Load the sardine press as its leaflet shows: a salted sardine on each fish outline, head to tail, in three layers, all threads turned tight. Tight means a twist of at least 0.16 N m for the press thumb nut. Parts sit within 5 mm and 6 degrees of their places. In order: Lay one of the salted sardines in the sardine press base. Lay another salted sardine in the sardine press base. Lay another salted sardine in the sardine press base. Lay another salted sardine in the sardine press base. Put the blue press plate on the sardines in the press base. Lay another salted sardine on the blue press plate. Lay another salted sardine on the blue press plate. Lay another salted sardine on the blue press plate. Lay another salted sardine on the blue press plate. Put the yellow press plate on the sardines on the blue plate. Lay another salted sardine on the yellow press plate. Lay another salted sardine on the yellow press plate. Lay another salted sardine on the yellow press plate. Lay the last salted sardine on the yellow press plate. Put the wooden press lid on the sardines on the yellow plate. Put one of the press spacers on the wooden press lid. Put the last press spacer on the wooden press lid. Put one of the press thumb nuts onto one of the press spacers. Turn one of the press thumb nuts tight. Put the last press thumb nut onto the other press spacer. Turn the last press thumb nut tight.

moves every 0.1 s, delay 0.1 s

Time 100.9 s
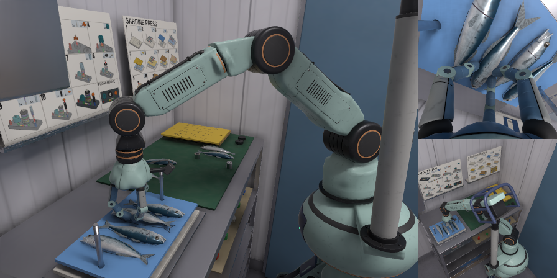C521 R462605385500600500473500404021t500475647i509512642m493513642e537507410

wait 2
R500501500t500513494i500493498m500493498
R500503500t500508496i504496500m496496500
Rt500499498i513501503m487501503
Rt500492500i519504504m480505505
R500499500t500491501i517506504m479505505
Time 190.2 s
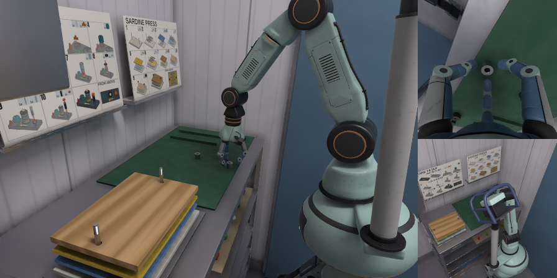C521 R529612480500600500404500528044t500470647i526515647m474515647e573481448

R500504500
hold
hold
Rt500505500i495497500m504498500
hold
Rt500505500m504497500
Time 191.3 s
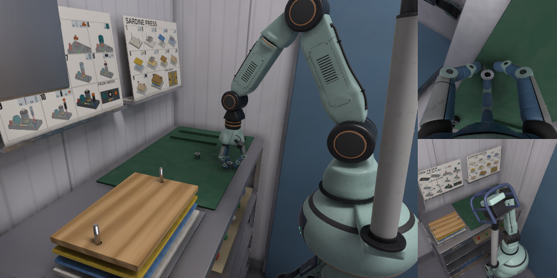C521 R529615480500600500404500528026t500479647i518510647m481511647e571482449

Rt500505500i495497500m504497500
Rt500501499i498499499m501499499
Rt500504498i493496496m506496497
Rt500508496i488493493m512494494
Rt500511495i486492492m514492493
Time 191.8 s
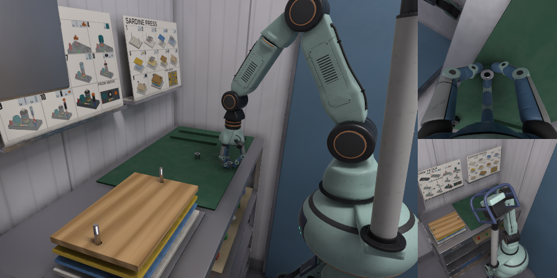C521 R529615480500600500404500528020t500482647i515508647m484509647e571482449

Rm514493493
hold
hold
R500487500m513492493
R498474497500499500500
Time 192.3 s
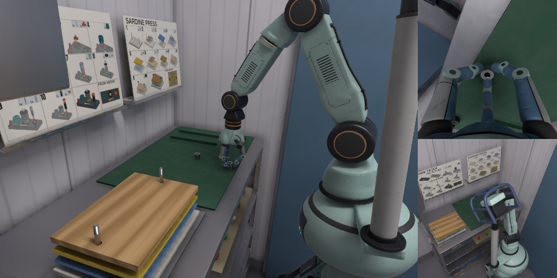C521 R529614480500600500404500528018t500483646i514508646m485509646e571482449

R488468484500493500500
R476470469500486500500
R468471460500482499500
R466473456500481499500
R465475456499482500500
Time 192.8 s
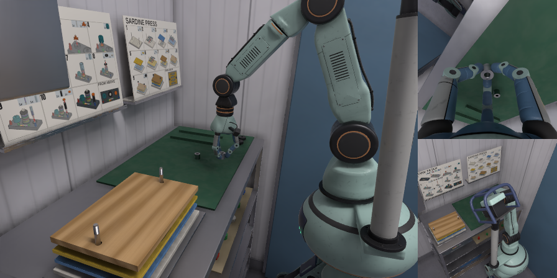C521 R518598466500600501400500507018t500483646i514508646m485509646e578477440

R464476454499482501500
R465478454499483500500
R465479454499484500500
R464479453499485500500
R464479453499486500500
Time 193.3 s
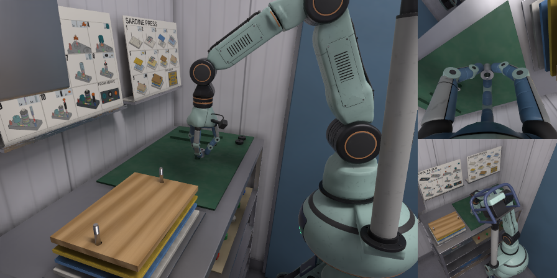C521 R501586444500600501402501478018t500483646i514508646m485509646e575477434

R464481453499487500500
R464481453499487501500
R468483458499489501500
R473486463499492500500
R478489470499494500500
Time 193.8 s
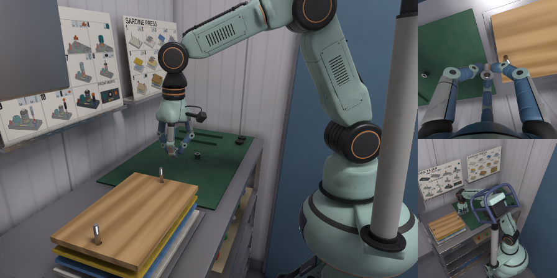C521 R481575416500600501411501454018t500483646i514508646m485509646e564482427

R484493478499495501500
R491496488
hold
hold
hold
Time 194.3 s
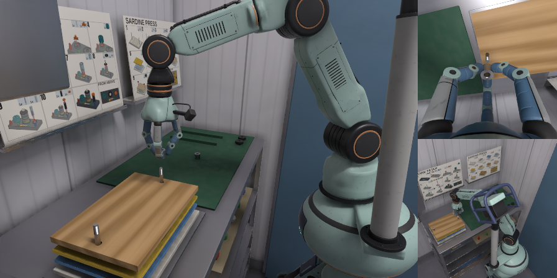C521 R475572408500600500414500449018t500483646i514508646m485509646e558486423

R500509500
R500517500
R500517500
R500511500
R500509500
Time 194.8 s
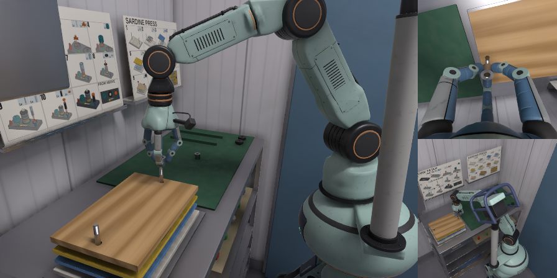C521 R475578408500600500414500449018t500483646i514508646m485509646e557487423

R500509500
R500513500
R500518500
R500519500
R500517500
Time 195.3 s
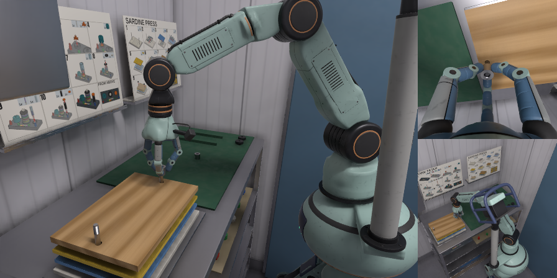C521 R475585408500600500414500449018t500483646i514508646m485509646e555488423

R500512500
R500507500
R500503500
hold
hold
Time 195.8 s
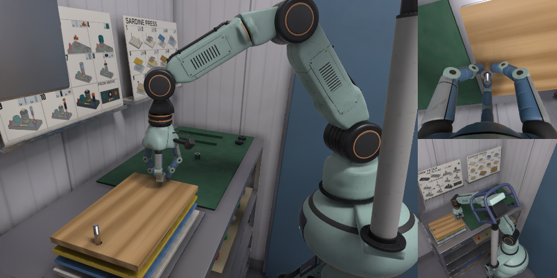C521 R475590408500600500414500449018t500483646i514508646m485509646e553490422

R501501500t500505498i494496497m507496497
R500502500t500501500i499500500m501500500
Rt500498500i502501500m498501500
R500499500t500496500i503502500m496502500
R501494500t500489499i510506499m491505499
R501488500t500488500i511506500m490506500
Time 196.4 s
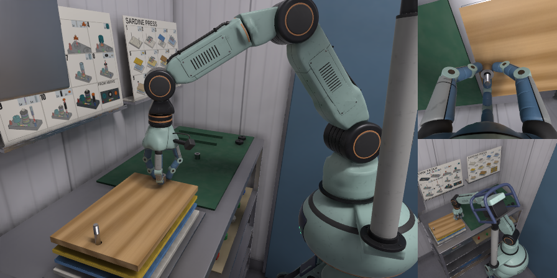C521 R475590408500600500414500449024t500480647i517510647m482511647e553490422

R500484500t500491500i508505500m493504500
R500481500t500497500
R500481500
R500483500
R500489500
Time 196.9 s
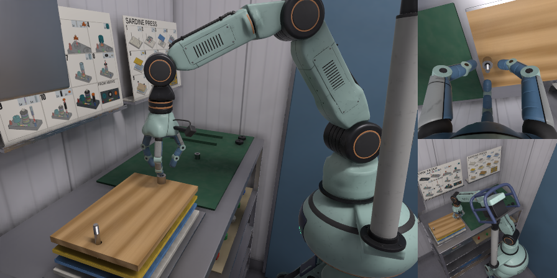C521 R475581408500600500414499449044t500470646i526515647m474515647e556487423

hold
hold
hold
hold
R503493513500505501500
R507487528499509502500
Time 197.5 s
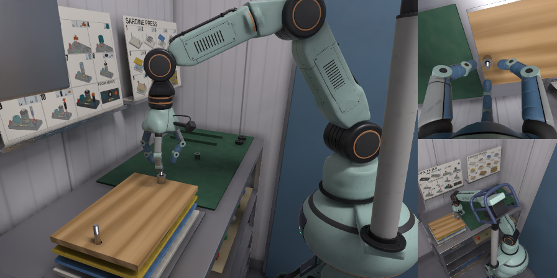C521 R476579409500600500414500450044t500470646i526515647m474515647e557487423

R513487544500512503500
R516492556502513504500
R517501560503513504500
R518510562503513504500
R518518562503512503500
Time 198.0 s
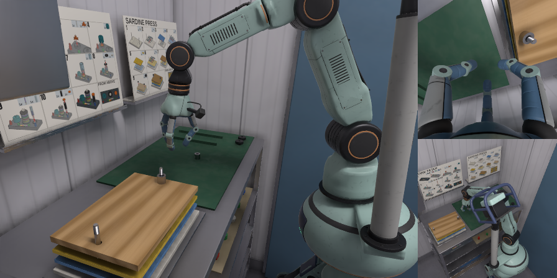C521 R483576436493600502405494471044t500470646i526515647m474515647e567481431

R517523562502513504500
R516525560502514504500
R517527559502514504500
R517528559501515505500
R516529558500516505500
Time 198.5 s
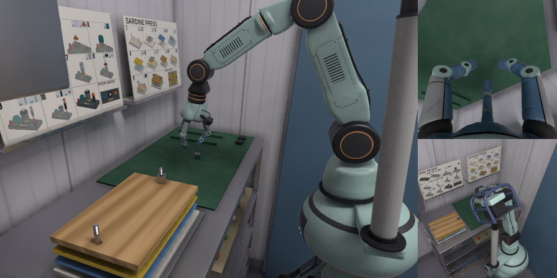C521 R491589469486599507401487496044t500470646i526515647m474515647e570480440

R516528555500516505500
R514525549500515505500
R511520539501513504500
R508515527501510503500
R504508514
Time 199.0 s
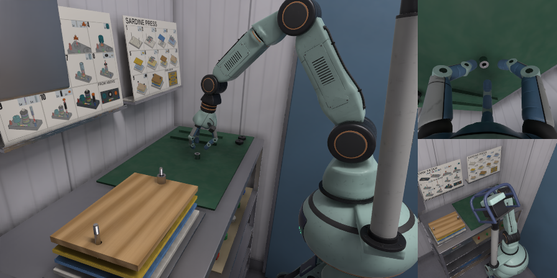C521 R499602495480597510405478523044t500470646i526515647m474515647e567484451

R501503504
R500501500500500500500
hold
R500500500
R499501500
R498510500
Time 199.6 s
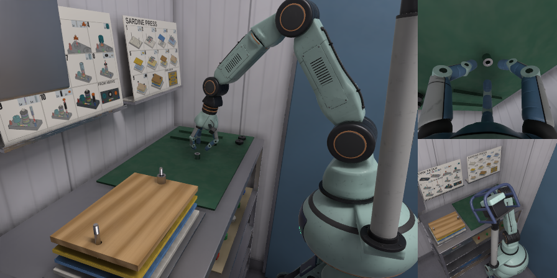C521 R499603498480597511406477525044t500470646i526515647m474515647e566485453

R496520501
R496522502
R496517502
R498512501
R498508501
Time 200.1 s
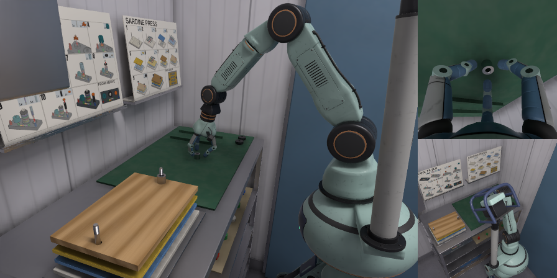C521 R498612498480597511406478525044t500470646i526515647m474515647e561489456

R499505500
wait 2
Rt500499501
Rt500504501i496497500m504498500
R500501500
Rt500505500i496497500m504498500
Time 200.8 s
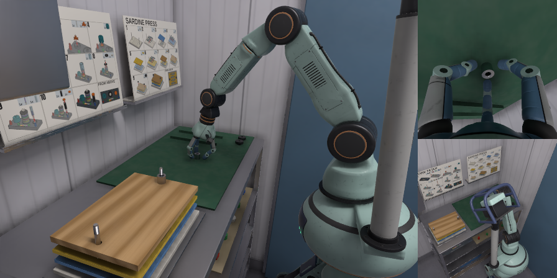C521 R497614498480597511406478525043t500471647i526515647m474515647e560490457

Rt500506500i496498500m504497500
Rt500506500i496498500m504497500
Rt500506500i496498500m504497500
Rt500506500i495498500m504498500
Rt500506500i496498500m505498500
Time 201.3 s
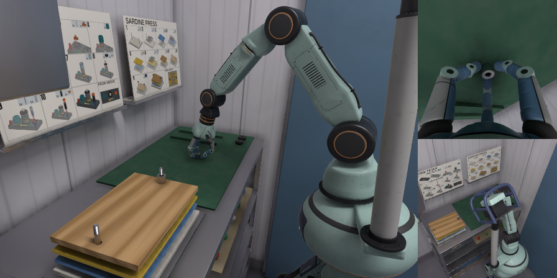C521 R497614499480597511406478525028t500479647i520511647m480511647e560491457

Rt500506500i496498500m505498500
Rt500500499i495497500m501500500
Rt500504498i496498498m504497498
Rt500508496i491495495m509494495
Rt500509496i490494494m511493494
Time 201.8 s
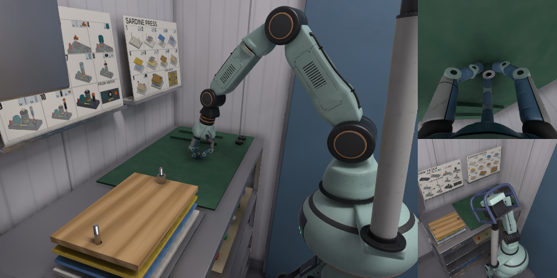C521 R497614498480597511406477525021t500483647i516509647m483510647e560491457

hold
R500501500
Ri491495496
hold
hold
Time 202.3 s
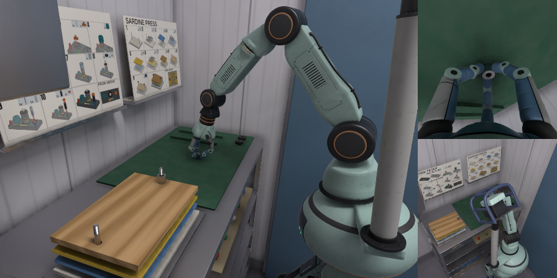C521 R497614499480597511406477525019t500485646i515509646m483510646e560491457

hold
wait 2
R503487499
R503473494500499500500
R495468477501491499500t500507497i490496495
R484471459501483498500
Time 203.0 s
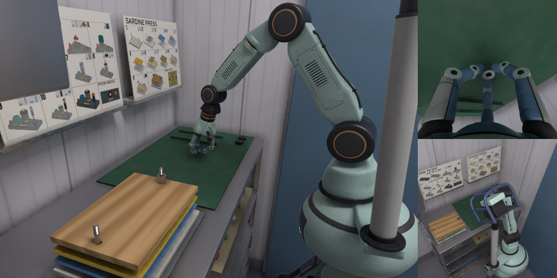C521 R498609498479597511406477525019t500485646i515509646m483510646e563488454

R477474449501480497500t500509496i488495494m512493494
R474474445501478498500t500510496i487494493m514492493
R474476444501478498500i487493493
R474478444501478498500t500510495
R474480444501479499500
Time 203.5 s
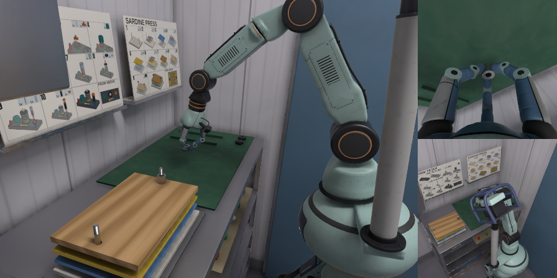C521 R487594470480598506403481488018t500485647i515509646m483510646e566482442

R474481443500481500500
R475483443500482500500
R476484442500482500500
R476484441500483500500
R477485439499484500500
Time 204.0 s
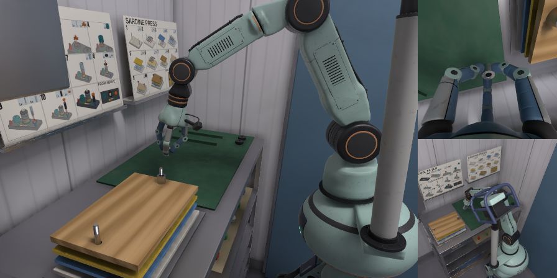C521 R473584439480598501413483454018t500485646i515509646m483510646e563483433

R479487438499486500500
R481488439499487500500
R484490439498489500500
R486491437498491501500
R487492436498493501500
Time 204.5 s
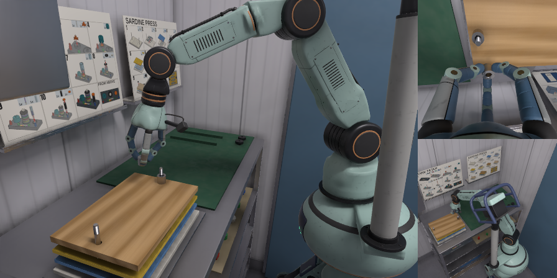C521 R463577405481598496428483433018t500485646i515509646m483510646e556487423

R489493436497494500500
R490494437497495500500
R491495438497496500500
R492495441497497501500t500510496i486494493m515492492
R493496447497498501500
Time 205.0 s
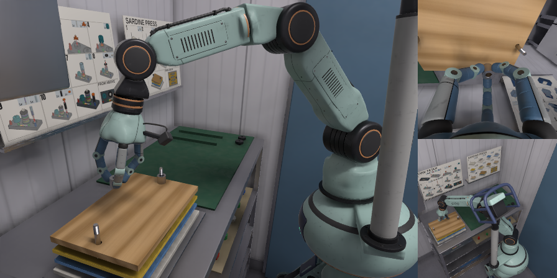C521 R457573370482598490435481426018t500485646i515509646m483510646e548496408

R495497458
R497498471498499501500
R499499485
R500499496
hold
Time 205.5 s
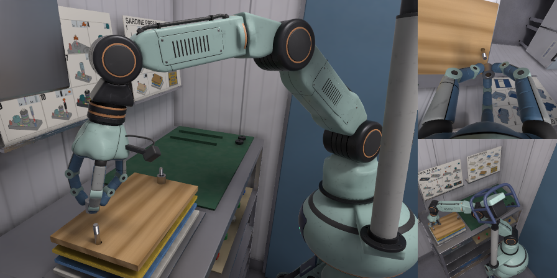C521 R455572349481597487437478425018t500485647i515509646m483510646e544503399

hold
hold
R500500500
R499500500
hold
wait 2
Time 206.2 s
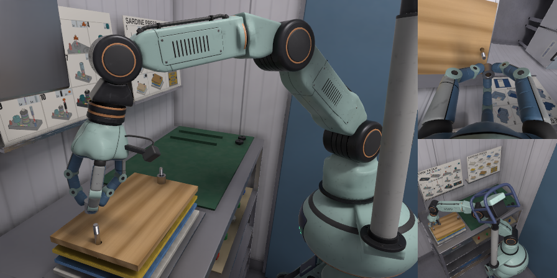C521 R455572349481597486437477426018t500485647i515509646m483510646e544504399

R501510500501500498500
R501519501502500497500
R501519501502500498500
R501512500
R500508500
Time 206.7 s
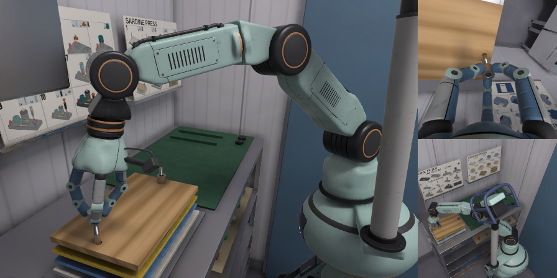C521 R455578350484598489437481425018t500485647i515509646m483510646e542506398

R500509500
R500514500
R500518500
R499518500
R500516500
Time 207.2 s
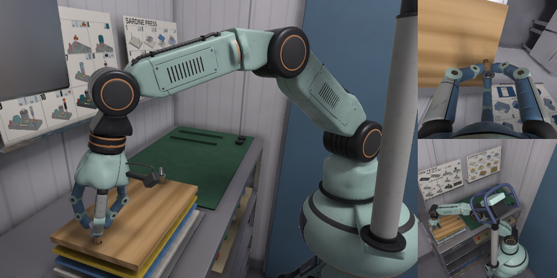C521 R455586350484598489437481425018t500485647i515509646m483510646e541507397

R500511500
R500507500
R500504500
hold
hold
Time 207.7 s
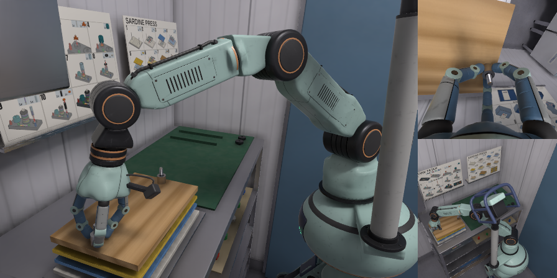C521 R455590350484598489437481425018t500485647i515509646m484510646e540508397

hold
hold
R500501500t499508496i489495494m512494494
R500502500t500503499i496498498m505498498
Rt500499500i501500500m499500500
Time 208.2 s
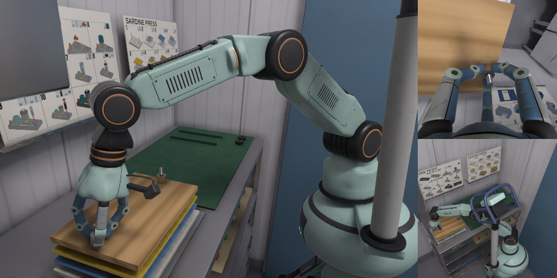C521 R455590350484598489437481425018t500485647i515509646m483510646e540509397

R500500500t500497500i502501500m497501500
R501494501t500495500i504502500m496502500
R502488501t500484500i511506500m489506500
R503483502t500487500m491505500
R503482502i507504500m495503500
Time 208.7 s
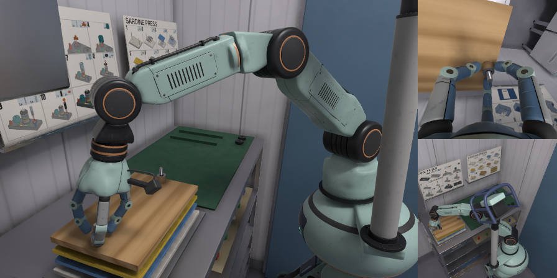C521 R456587350484598489437481425036t500474647i522513646m476514647e541507397

R503481502t500498500i502501500
R503483502
R501490501
R500496500
hold
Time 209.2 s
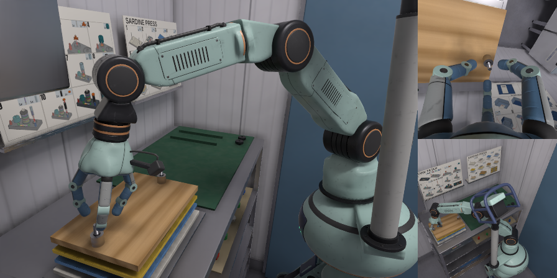C521 R457579351484598489437481425045t500470647i526515646m473516647e543504399

hold
R507498513501498500500t500493500i507504500m494503500
R514495527502495500500
R521492541502493499500m495503500
R526492551502492499500
R529493557502493499500
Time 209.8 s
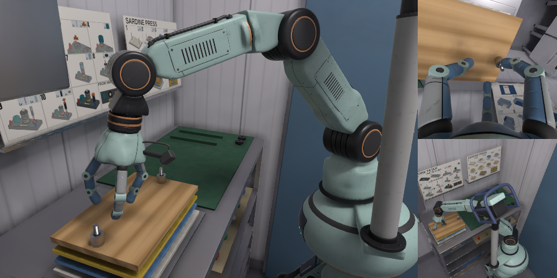C521 R462578361485598490442482421058t500463647i532519646m468518647e548496405

R529495558502496499500
R529496560502498498500
R529498560
R528500560501500498500
R528501560502501498500
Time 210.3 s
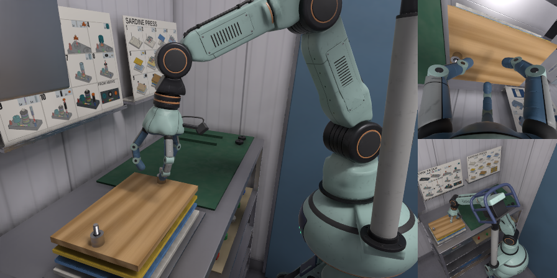C521 R478575393486599490448485416059t500463647i533519646m468519647e565482421

R528503560502502498500
R527505560501504497500
R527507562501505497500
R526507561501505498500
R527508561502506498500
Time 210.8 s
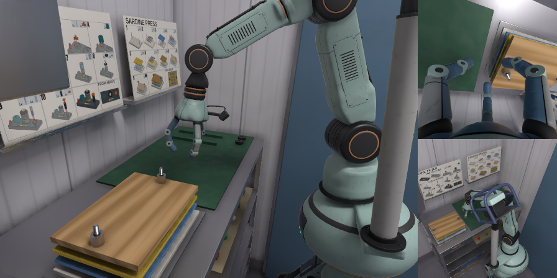C521 R493577427489599492443487419059t500463647i533519646m468519647e578476431

R527510561502507497500
R526511561501507497500
R525511561501507497500
R526512562502507497500
R527512561502507498500
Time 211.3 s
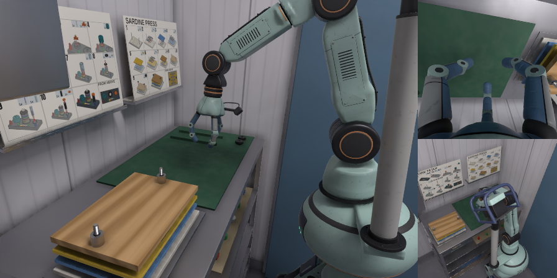C521 R507582460492599494434490426059t500463647i533519646m468519647e582475437

R527512560502507498500
R526513560502506497500
R526513561502505498500
R526513560502504498500
R526513561502503498500
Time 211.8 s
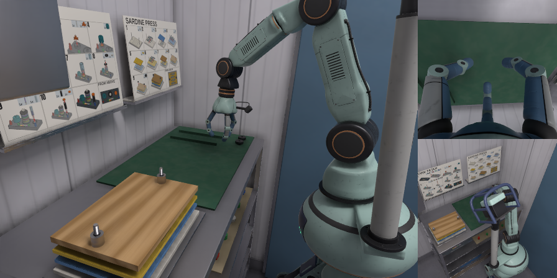C521 R521589492494600496426493434059t500463647i533519646m468519647e579478447

R527514562502502498500
R526514560
R527515561502500498500
R527515561502499498500
R526515559502498498500
